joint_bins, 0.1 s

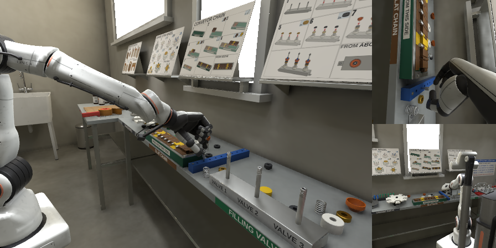R joints 37 1 115 65 22 -140, 611 -343 73, 35 -61 -71, 91 42 9, 8, tips 25 45 155, 25 88 157, 9 61 105, -14 57 94, -30 55 85. Torso joints 267. Base. Camera 22 -755 364, 73 64 -25, 66 -75 1

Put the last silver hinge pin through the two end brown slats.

128 128 128 129 128 127 16 128 128 128 128 128 128 128 128 128 128 128 128 128 128 128 128 128 128 128
